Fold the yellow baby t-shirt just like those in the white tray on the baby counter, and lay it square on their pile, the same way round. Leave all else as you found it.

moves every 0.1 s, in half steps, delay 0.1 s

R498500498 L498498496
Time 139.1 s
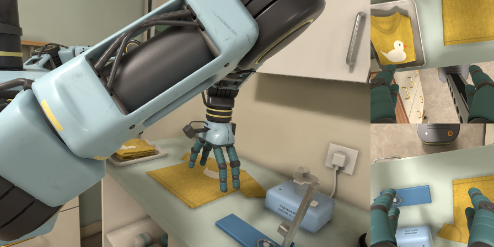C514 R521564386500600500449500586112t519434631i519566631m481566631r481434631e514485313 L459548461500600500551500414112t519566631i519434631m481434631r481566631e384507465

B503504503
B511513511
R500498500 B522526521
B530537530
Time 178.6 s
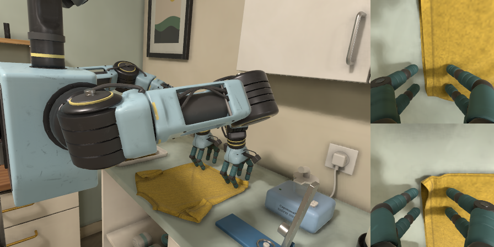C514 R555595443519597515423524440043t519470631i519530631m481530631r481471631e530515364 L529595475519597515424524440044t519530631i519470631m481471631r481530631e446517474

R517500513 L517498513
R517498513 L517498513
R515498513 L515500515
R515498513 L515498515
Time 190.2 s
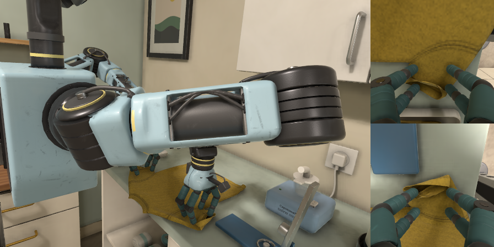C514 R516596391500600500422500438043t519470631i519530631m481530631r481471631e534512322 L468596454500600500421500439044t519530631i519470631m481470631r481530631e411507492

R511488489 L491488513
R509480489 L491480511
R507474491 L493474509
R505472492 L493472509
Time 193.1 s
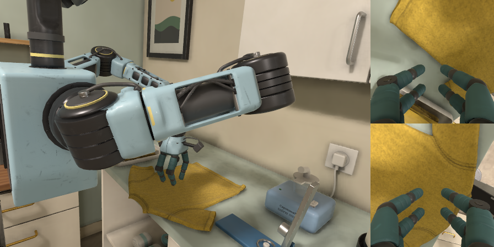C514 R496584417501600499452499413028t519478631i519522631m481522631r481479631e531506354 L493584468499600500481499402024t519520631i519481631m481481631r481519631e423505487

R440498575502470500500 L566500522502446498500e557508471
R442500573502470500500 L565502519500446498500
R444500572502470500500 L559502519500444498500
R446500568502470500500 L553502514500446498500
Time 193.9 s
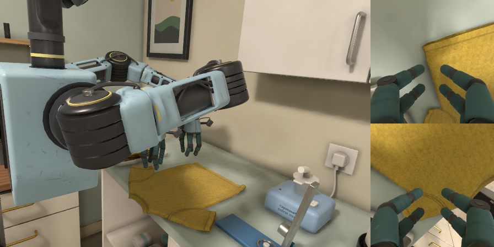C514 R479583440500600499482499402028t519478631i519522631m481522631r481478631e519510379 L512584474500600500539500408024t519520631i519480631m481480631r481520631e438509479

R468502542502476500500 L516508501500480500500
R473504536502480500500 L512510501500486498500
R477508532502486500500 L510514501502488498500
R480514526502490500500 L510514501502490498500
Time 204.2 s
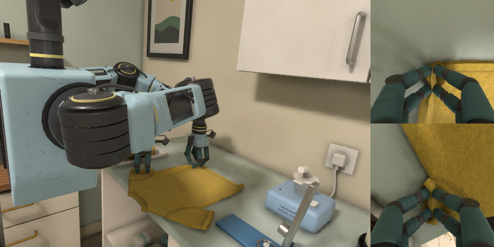C514 R469598453500600500508500400000t519491629i519507628m481508629r481492629e508520391 L519598473501600500562500421000t519508629i519493629m481492629r481507629e446518474

R503476492500492500500 L500488498
R505474490500492500500 L498486498500500502500
R507474489500492500500 L498486498
R509474487500492500500 L498486496
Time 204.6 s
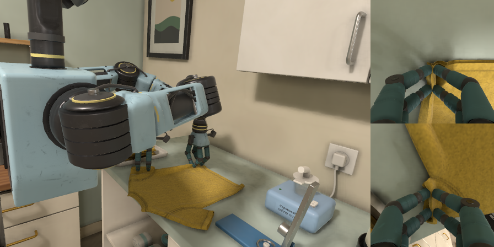C514 R469594452500600500512500401000t519491629i519507628m481508629r481492629e509519390 L520596473500600500562500421000t519509629i519493629m481492629r481507629e446517474

R509474487500490502500 L500486496
R509474485500488502500 L500486496
R511474483498482502500 L500486496
R512474481498476500500 L500486496
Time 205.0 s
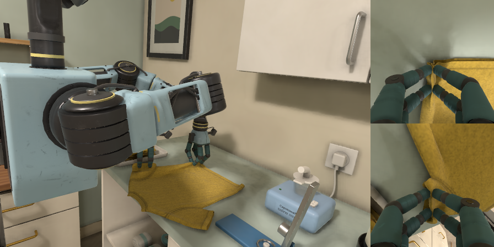C514 R471590450500600500517500401000t519491629i519507628m481508629r481492629e511516388 L520594473500600500562500421000t519509629i519493629m481492629r481507629e446516473

R516474477500472500500 L500486496
R518472475500468500500 L500484494
R521474470500466500500r500531478 L503484492
R523474468500466500500 L503484490
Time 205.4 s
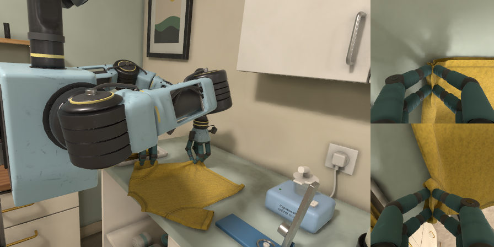C514 R474586447500600500533500406000t519491629i519507628m481508629r481492629e515514384 L520592473500600500562500421000t519509629i519493629m481492629r481507629e446515473

R525476466500466500500 L505486490
R525478466500464500500 L505488490
R525484464500464500500 L505490490
R525488464500464500500 L505492490
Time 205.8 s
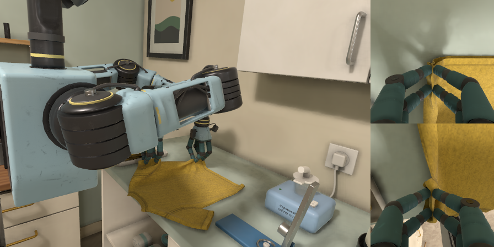C514 R478582442500600500550500414000t519491629i519507628m481508629r481492629e520512379 L521590472500600500562500421000t519509629i519493629m481492629r481507629e447515472

R525494464500464500500 L505494490
R525498466498464500500 L505498490
R525504466498466500500 L505500490
R525508466498466500500 L505500490
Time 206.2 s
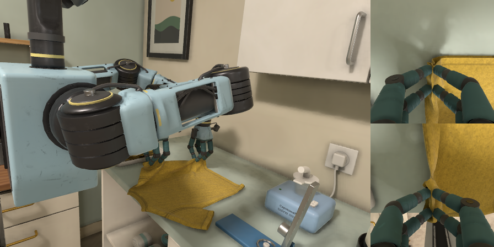C514 R481581437500600500564500423000t519491629i519507628m481508629r481492629e523512374 L522589470500600500562500421000t519509629i519493629m481492629r481507629e447515472

R525512466500468500500 L505500490
R525514466500468500500 L503500490
R523514468500468500500 L503502490
R521514470500468500500 L505502490
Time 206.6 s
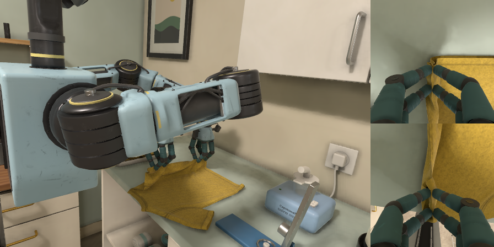C514 R485583432500600500577500436000t519491629i519507628m481508629r481492629e526513369 L523589469500600500562500421000t519509629i519493629m481492629r481507629e448515471

R518514473500470500500 L505502490
R516516475500470500500 L505504490
R514516479500474500500 L503504490
R512518479500480500500 L503506492
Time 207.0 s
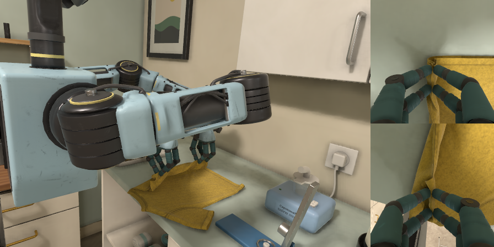C514 R489585427500600500588500452000t519491629i519507628m481507629r481492629e530515364 L524590468500600500562500421000t519509629i519493629m481492629r481507629e450516469

R511518483500484500500 L503506492
R511518485500486500500 L502506494
R509518487500486500500 L502506494
R507518487500488500500 L500508494
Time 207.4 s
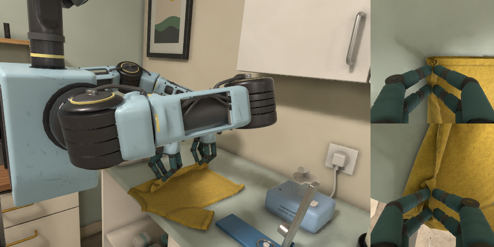C514 R491588425499600500592500460000t519491629i519507628m481507629r481492629e531516362 L525591467500600500562500421000t519509629i519493629m481492629r481507629e450517468

R505518488500488498500 L500508494
R505516490500490498500 L500508494
R503516492500490500500 L500508494
R502514494500492500500 L500506494
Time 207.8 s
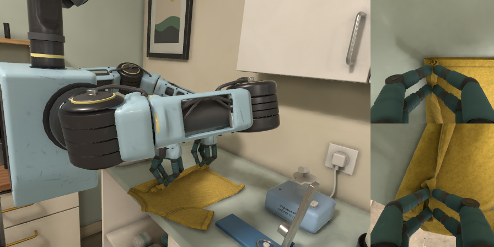C514 R492591423500600500594500466000t519491629i519507628m481507629r481492629e531517361 L525592466500600500562500421000t519509629i519493629m481492629r481507629e451518468

L498504496
R500504496 L498502498
hold
hold
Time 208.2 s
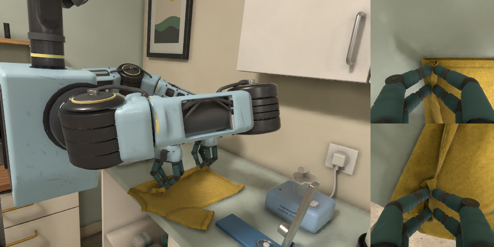C514 R493593422500600500595500469000t519491629i519507628m481507629r481492629e532518360 L526593465500600500562500421000t519509629i519493629m481492629r481507629e451519467

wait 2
R496500502
R494500503500502500500
R492502505 L496500500
R489502507500504500500
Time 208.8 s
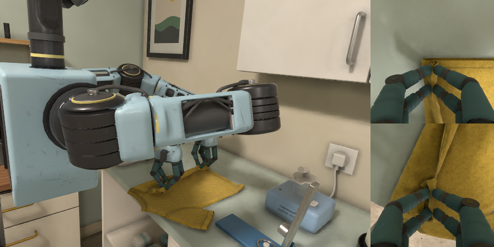C514 R492593423500600500595500468000t519491629i519507628m481507629r481492629e532518361 L526594466500600500562500421000t519509629i519493629m481492629r481507629e451519467

R489502507500506500500 L496500502
R489502509500506500500e493496515 L496500502
R489502509500506500500
R487504509502506500500 L496500500
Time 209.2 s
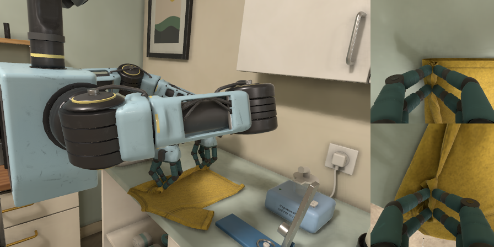C514 R491593424500600499594500466000t519491629i519507628m481507629r481492629e531518363 L525594466500600500562500421000t519509629i519493629m481492629r481507629e451519468

R487504509502506500500 L496500500
R487504509502506500500 L496500500
R489502507 L496500502
R492502505500504500500
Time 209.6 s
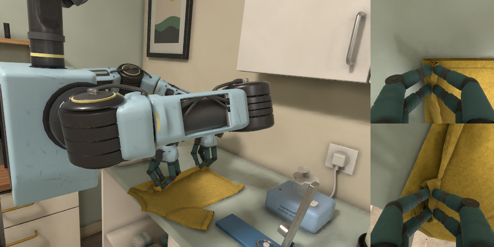C514 R489594426500600500593500463000t519491629i519507628m481507629r481492629e530518365 L525594466500600500562500421000t519509629i519493629m481492629r481507629e451519468

R494500503 L496500500
hold
hold
hold
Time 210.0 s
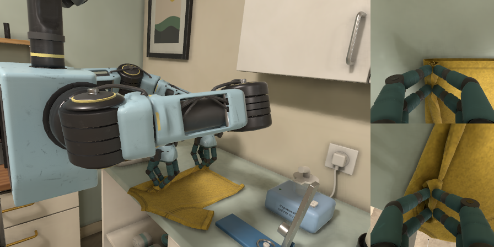C514 R489594426500600500592500461000t519491629i519507628m481507629r481492629e529518365 L525594466500600500562500421000t519509629i519493629m481492629r481507629e451519468

Rr500530479 L498498500500500498500i500532477m500532477
R498498498500500498500t499515492i500478486m500477486r500522486 Lt500485492i500524485m500524485r500476485
Rt499502499i500496497m500495497r500505497 Lt500498499i500505497m500506497r500495497
Rt500492502i500509502m500509502r500491502 L496498498t500508502i500491502m500492502r500509502
Rt500490503i500512503m500511503r500489503 Lt500510502i500489502m500489502r500511502
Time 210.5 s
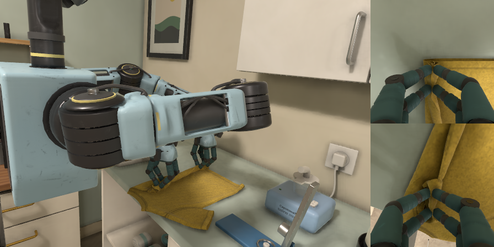C514 R489594426500600500592500461000t519491629i519507628m481508629r481492629e529518366 L525594466500600500562500421000t519509629i519492629m481492629r481508629e451518468

Rt500490502i500513503m500512503r500488503 Lt500510502i500487502m500488502r500512502
Rt500496500i500506501m500506501r500494501 Lt500504501i500494501m500494501r500506501
Rt500497500i500504500m500504500r500496500 Lt500503500i500496500m500496500r500504500
R500500498500502500500i500502500 L498498498m500498500r500502500
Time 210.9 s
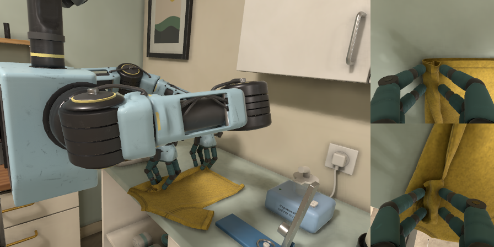C514 R488594426500600500592500461022t519480631i519519631m481519631r481481631e529518366 L525594466500600500562500421022t519519631i519481631m481481631r481519631e450518469

R504500496t500496500i500504500m500504500r500496500 L500498496t500504500i500496500m500496500r500504500
R508498495t500497500 L503498492
R513498491500502500500 L507500489
R517500487500504500500 L509500485
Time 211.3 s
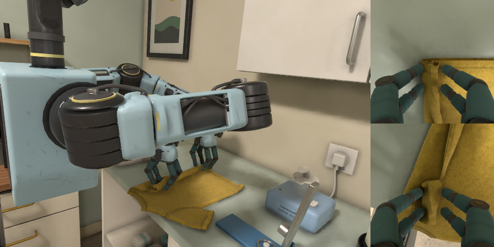C514 R490594426500600500592500460029t519477631i519522631m481523631r481478631e530518365 L526594466500600500562500421029t519523631i519477631m481478631r481523631e451519468

R521502484 L512500481
R526502482500506500500 L514500479
R530502482500506500500 L514502477
R532502481500506500500 L516502475
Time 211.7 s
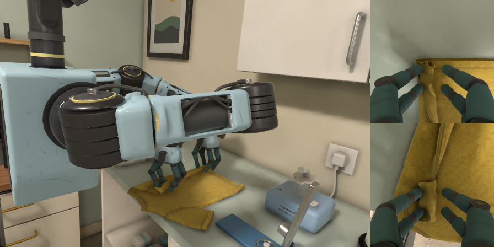C514 R494594423500600500591500458030t519477631i519523631m481523631r481477631e532518361 L528594463500600500562500421030t519523631i519477631m481477631r481523631e453520465

R534502481500506500500 L516502473e521510468
R534500479500506500500 L516502473
R534498479500508498500 L516498473
R532494479 L516494475
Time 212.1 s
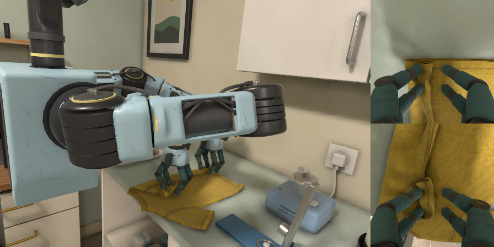C514 R499595420500600500589500455030t519477631i519523631m481523631r481477631e533518355 L531595459500600500562500421030t519523631i519477631m481477631r481523631e456521461

R530486480500506498500 L514484477
R523474484500504500500 L512472481
R519462488500504500500 L507462485
R511468493 L505466490
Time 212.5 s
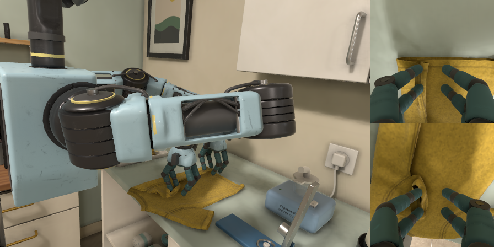C514 R503592418500600500588500452030t519477631i519523631m481523631r481477631e534517352 L533592456500600500562500421030t519523631i519477631m481477631r481523631e457521458

hold
hold
R498496500
hold
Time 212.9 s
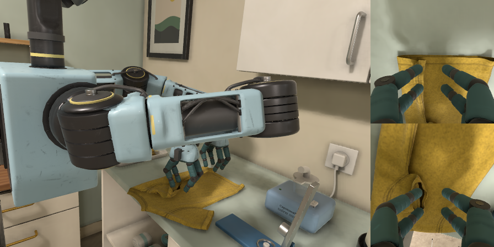C514 R505589417500600500588500452030t519477631i519523631m481523631r481477631e535516349 L534589455500600500562500421030t519523631i519477631m481477631r481523631e458520456

R498498500
hold
hold
L494498500
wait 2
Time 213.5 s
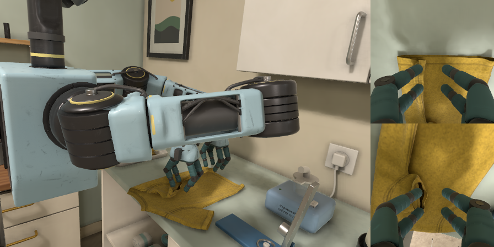C514 R505589417500600500588500452030t519477631i519523631m481523631r481477631e535516349 L534589455500600500562500421030t519523631i519477631m481477631r481523631e458520457

hold
hold
R486500503t500498500i500502500m500502500r500498500
R473500508t500496500i500504500m500504500r500496500
R463502511
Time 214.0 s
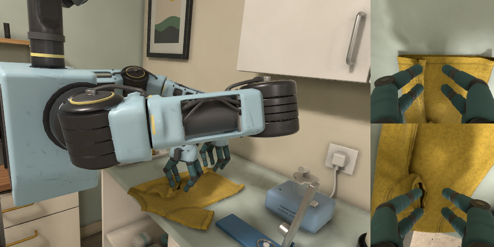C514 R504589417500600500588500452032t519476631i519524631m481524631r481476631e535516350 L534589455500600500562500421030t519523631i519477631m481477631r481523631e458520457

R463504511t500496500i500505500m500504500r500495500
R469506508m500503500
R477508506r500498500
R484516503i500501500
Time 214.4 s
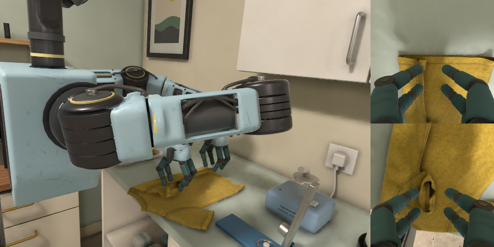C514 R499590419500600500588500452041t519471631i519529631m481528631r481471631e534516354 L534589455500600500562500421030t519523631i519477631m481477631r481523631e458520457

R488522503
R490526501
R494524502
R500518496
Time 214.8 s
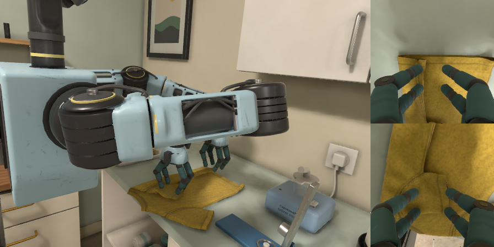C514 R497594420500600500588500452041t519471631i519529631m481529631r481471631e533518356 L534589455500600500562500421030t519523631i519477631m481477631r481523631e458520457

R511512493
R517508487
R521504486
R521502486
